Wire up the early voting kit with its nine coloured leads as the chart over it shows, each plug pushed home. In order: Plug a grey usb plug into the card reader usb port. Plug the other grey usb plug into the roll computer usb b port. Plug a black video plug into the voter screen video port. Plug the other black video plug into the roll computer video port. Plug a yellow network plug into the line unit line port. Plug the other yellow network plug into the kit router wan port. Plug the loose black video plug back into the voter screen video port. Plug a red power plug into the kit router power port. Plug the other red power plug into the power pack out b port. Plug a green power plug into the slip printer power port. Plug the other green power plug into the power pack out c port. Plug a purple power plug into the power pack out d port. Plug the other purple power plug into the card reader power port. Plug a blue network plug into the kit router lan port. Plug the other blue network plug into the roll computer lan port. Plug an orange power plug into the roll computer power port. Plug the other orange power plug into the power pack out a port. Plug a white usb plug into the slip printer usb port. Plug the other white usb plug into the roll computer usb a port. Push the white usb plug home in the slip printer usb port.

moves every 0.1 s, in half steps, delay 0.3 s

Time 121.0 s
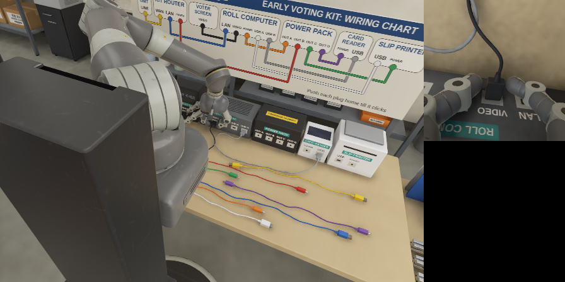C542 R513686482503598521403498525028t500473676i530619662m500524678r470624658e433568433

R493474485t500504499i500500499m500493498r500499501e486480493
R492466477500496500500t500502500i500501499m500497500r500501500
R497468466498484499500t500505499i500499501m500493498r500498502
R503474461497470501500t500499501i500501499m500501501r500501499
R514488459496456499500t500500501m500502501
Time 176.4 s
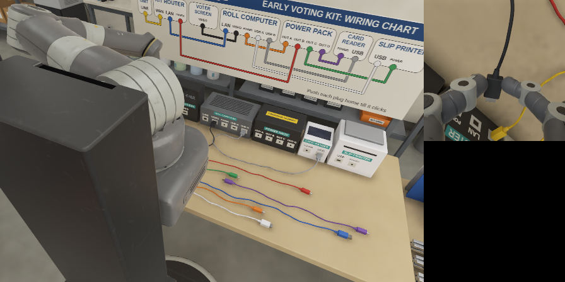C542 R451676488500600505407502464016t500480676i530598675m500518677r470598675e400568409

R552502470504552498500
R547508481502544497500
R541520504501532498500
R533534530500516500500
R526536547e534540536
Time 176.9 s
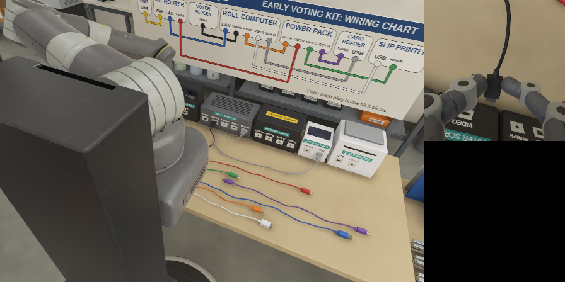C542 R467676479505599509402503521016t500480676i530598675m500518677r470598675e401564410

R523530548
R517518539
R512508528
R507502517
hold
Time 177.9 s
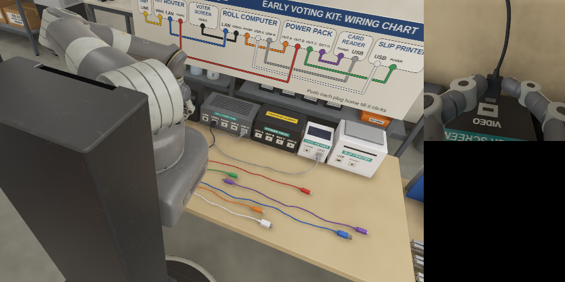C542 R475684491506599508404503528016t500480676i530598675m500518677r470598675e412572420

R505500511
R505500511
R505500511
R505500511
R505500511
R505500511
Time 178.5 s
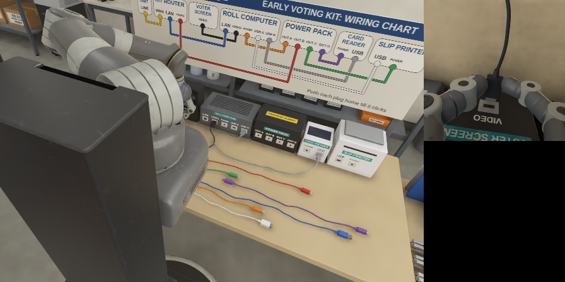C542 R476685493506599508404503528016t500480676i530598675m500518677r470598675e413573421

R504500508
R503500507
hold
R501500506500502500500
hold
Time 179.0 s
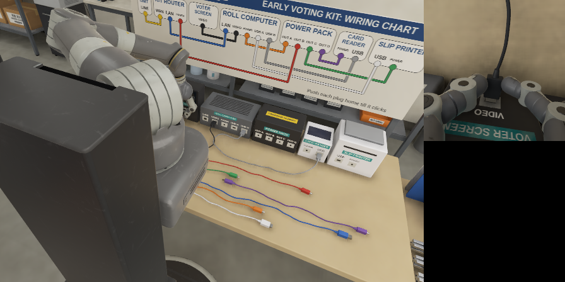C542 R477685496506599509404503527016t500480676i530598675m500518677r470598675e415573422

hold
R503500507500498500500t500517493i500501499m500474489r500501499
R504500508503498499500t500522490m500467484
R505498511504498498500i500500499r500500499
R505498513504498498500t500522490i500498501r500498501
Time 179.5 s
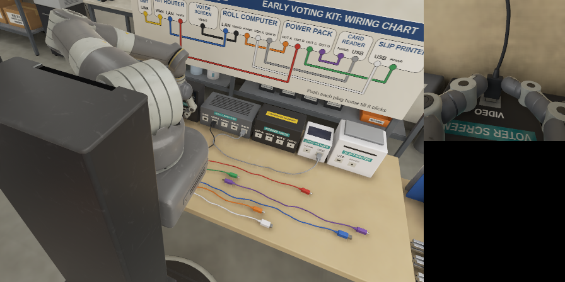C542 R477685496507599509404504528016t500480676i530598675m500518678r470598675e414573422

R506500516507498497500i500496501r500496501
R506500519508498498500
R507498522507498497500e496512495
R507500522507498497500
hold
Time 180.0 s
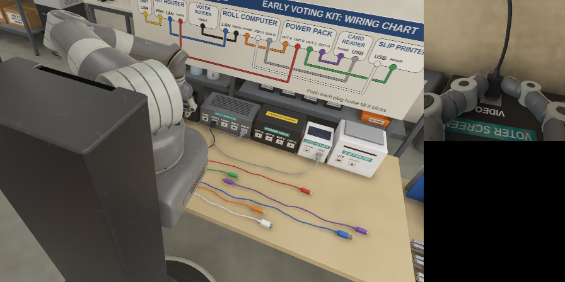C542 R478685496508599512404505526014t500481675i530597675m500518677r470597675e413574421

R503500517
hold
hold
R502500508
R502500501501500498500t500516494m500474489
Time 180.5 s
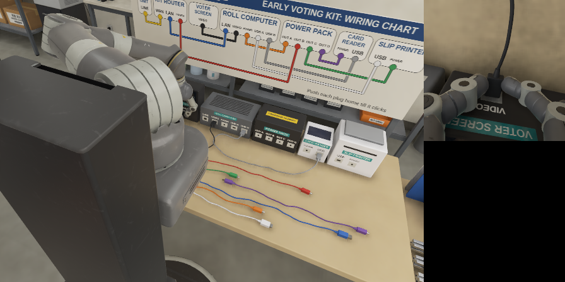C542 R478685497509598515403505524014t500481675i530594676m500518677r470594676e412576420

R502500501t500506498m500491497
R502500501500500500500t500499500m500501500
Rt500498500m500502500
Rt500497500m500503500
Rt500496500m500503500
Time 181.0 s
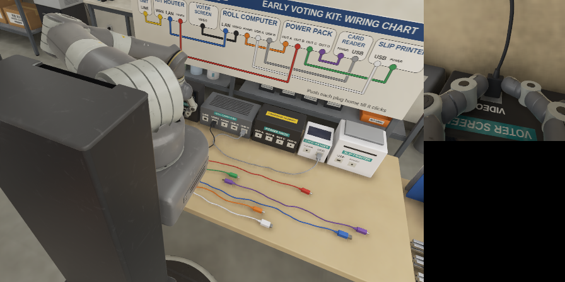C542 R478685497509598515403505524015t500480675i530594676m500519678r470594676e411575420

Ri500502499r500502499
hold
Rr500503499
hold
hold
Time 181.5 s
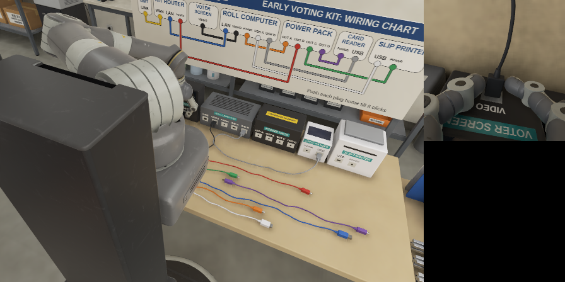C542 R478685497509598515403505524024t500476676i530595676m500523678r470595676e412575420

R499494497
R497484493t500502500i500529482m500497500r500528482
R491470484t500504499i500527483m500493498r500525484
R483464476500496500500t500510497i500516490m500484495r500515491
R459468474497484501500t500502500i500507494m500497500r500507494
R437478478497472501500t500506499i500503498m500492498r500499501e462484464
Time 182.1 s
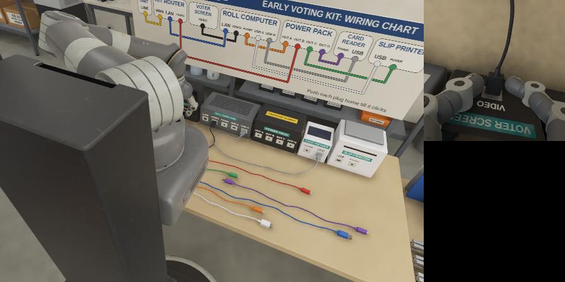C542 R478682496509598516403505524024t500476675i530610668m500523678r470611668e411574419

R414490487496460502500t500496502i500510491m500508503r500504496e460496460
R401500492494450501500i500505495
R396504496493448500500i500503497r500505496
R397504494493448500500r500505496
R396502496494446501500r500505496e474502467
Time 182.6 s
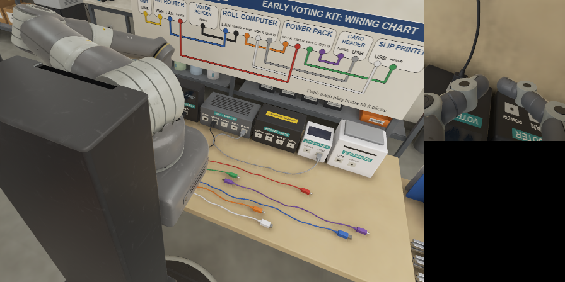C542 R461676491504599515400505499011t500481675i530623659m500515676r470620661e402568411

R396502496494446501500r500502498e476510469
R396504496496448499500
R396504496496448499500
R396502496494446498500
R396502496495448497500e486512478
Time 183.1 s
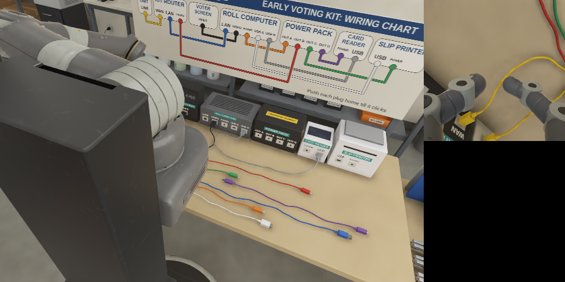C542 R431677489498599510414504449020t500478676i530625657m500520678r470625657e394569401

R399512496497460498500e488518479
R404518495497472501500e491522484
R427520496499486502500e496518492
R452518499
R477510499
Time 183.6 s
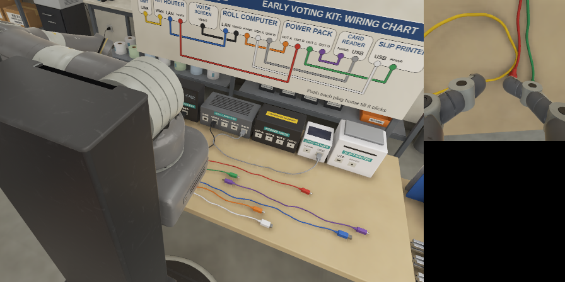C542 R402679487498600505446503416020t500478676i530625657m500520678r470625657e389572394

R494504498
hold
hold
R498510503500496500500
R495522504500494500500
R494532505501494503500
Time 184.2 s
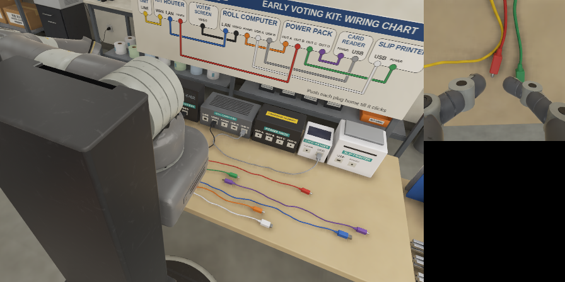C542 R393682487497600505449502414020t500478676i530625657m500520678r470625657e389575393

R494534505501494503500
R498530503
R500524500
R507514493
R514508487
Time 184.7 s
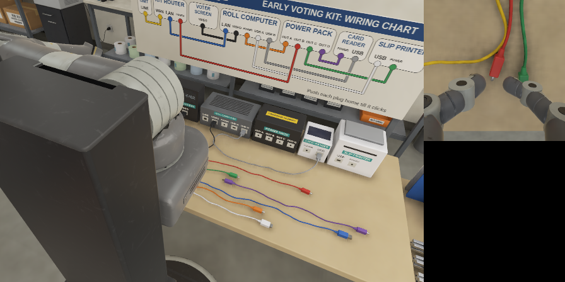C542 R392689488496600504453502412020t500478676i530625657m500520678r470625657e390579395

R517504483
R520504482
R516504487
R510506492
R503506495m500501501
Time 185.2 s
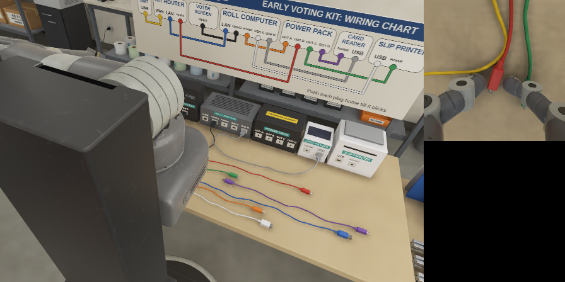C542 R394692486496600505453502412019t500478676i530625657m500520678r470625657e390580394

hold
R502506497t500499500
Rm500502501
Rt500504500m500497501
Rm500496501
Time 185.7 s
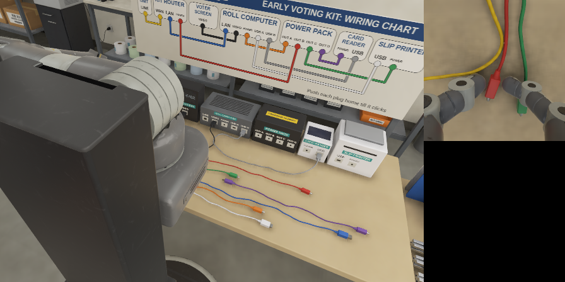C542 R396692484496600505453502412019t500477676i530625657m500519678r470625657e389580393

Rt500505500
R503506499t500505500m500495500
Rt500505500m500495500
Rt500501500m500498500
Rt500505498i500497502m500492497r500497503
Rt500510496i500493506m500485494r500493506
Rt500513495i500493506m500481492r500493506
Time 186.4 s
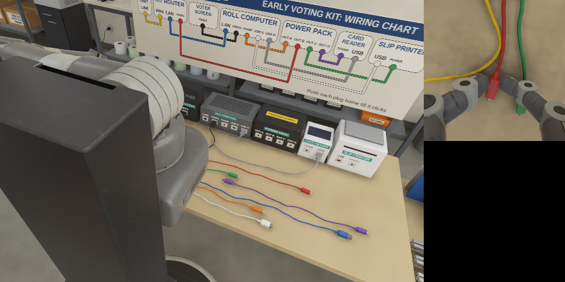C542 R396692484496600504453502412011t500482676i530625657m500516678r470625657e389580393

Ri500492506r500493506
Ri500492506r500492506
Ri500492506r500492506
Ri500492505r500492506
R501504498i500492505r500492505
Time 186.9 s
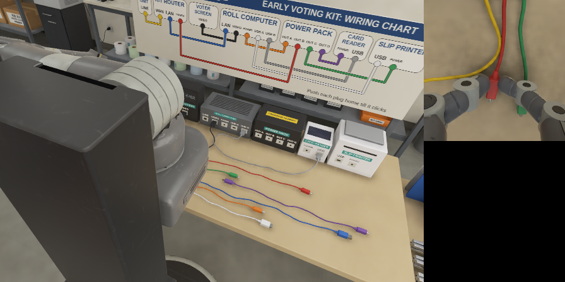C542 R396692484496600505453502412008t500483676i530617663m500514678r470618663e389580393

R501500498i500492505
R501494498i500492505r500498501
R501482498i500492504r500496502e496496495
R504468501i500493503r500495503
R519454501
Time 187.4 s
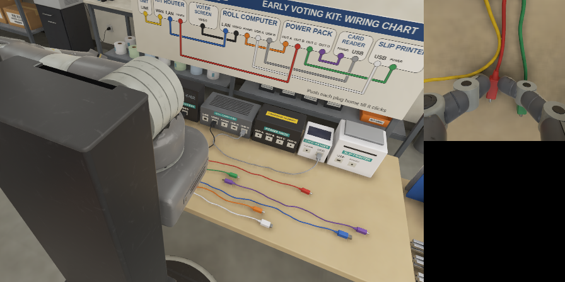C542 R396692484496600505453502412008t500483676i530606671m500514678r470606671e389580393

R537444503500502500500i500496502r500496502
R549446502500508500500
R557454503499516502500
R558470504498532503500r500498501
R558488504498548503500e512484521
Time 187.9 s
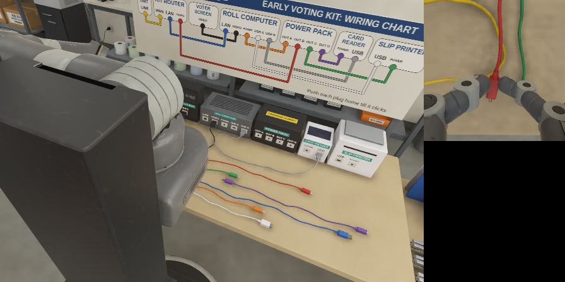C542 R400682484496600505453502412008t500483676i530596675m500514678r470601674e388574392

R559498502497554505500e514492522
R557498503497556505500
R557498503498558503500
R559498502499558504500
R559498502501556506500
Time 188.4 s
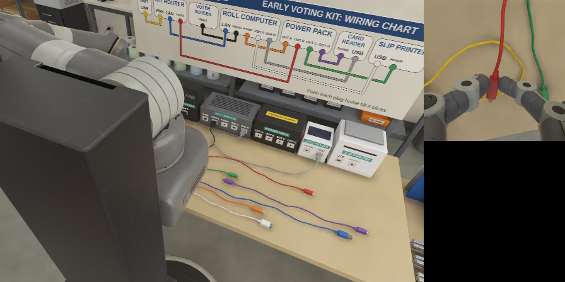C542 R417675485494600505425499434008t500483676i530594677m500514678r470598675e391567396

R557500503501556506500e515494520
R557500503502558504500
R557500503502556504500
R553504508502550504500
R549512517502542501500
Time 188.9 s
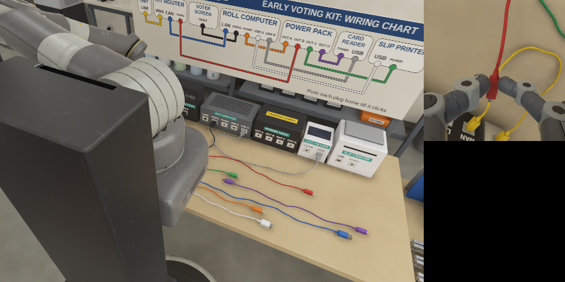C542 R432675486492599508402494484008t500483676i530594677m500514678r470598675e395563403

R539526532502524501500e526528533
R530536545502508501500
R525534549500502500500
R521524544
R514514532
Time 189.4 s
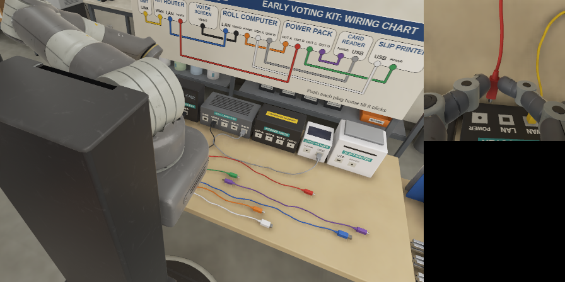C542 R446678491494599513404491526008t500483676i530594677m500514678r470598675e401563410

R510504521
R505500511
hold
hold
hold
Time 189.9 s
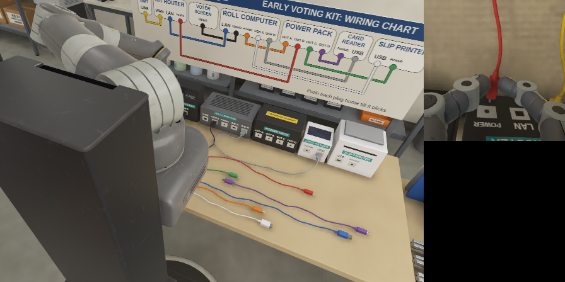C542 R451684501494599513404491527008t500483676i530594677m500514678r470598675e409570418

R501500503
R501500506501502498500
R504500508
R505500511
R506500512500502500500
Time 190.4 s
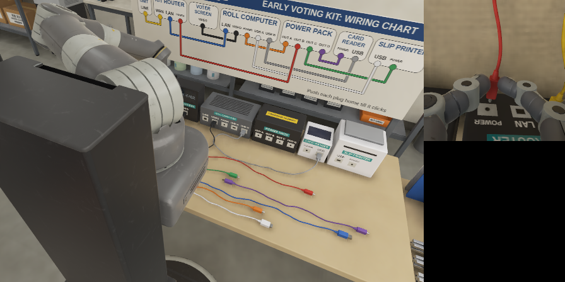C542 R451684502494599513404491527008t500483676i530594677m500514678r470598675e410570418

R505500511
R503500509
R504500508
R504500505
R501500506
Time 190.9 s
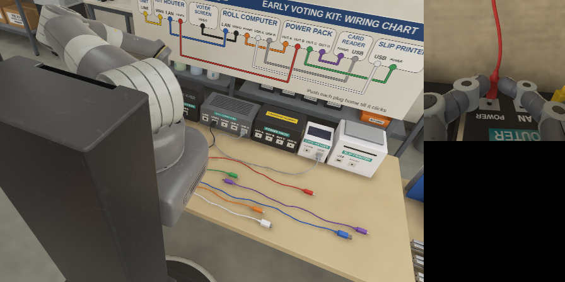C542 R452684505495599514404491528008t500483676i530594677m500514678r470598675e412571420

R502500504
hold
hold
hold
R501498506t500517493i500502499m500474488r500500499
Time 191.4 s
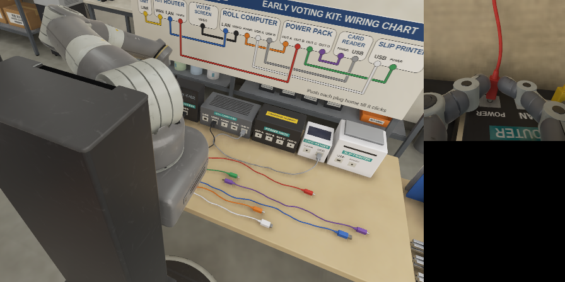C542 R453685506495599513404491528008t500483676i530594677m500514678r470598675e412571421

R503500507t500521490m500468483
R503500509502498501500t500522490i500501499m500467482r500499500
R504500512502496501500r500498501e505512503
R506498516i500499500e507510505
R505500518501498498500
R505502518501496498500
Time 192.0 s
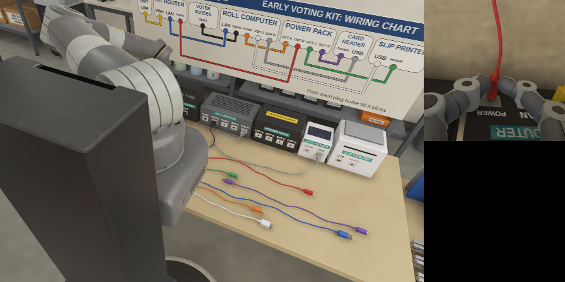C542 R453685506495599513404491528007t500484675i530595676m500514677r470597675e413571421

R506500519
R505502521500498500500
R507502522
hold
hold
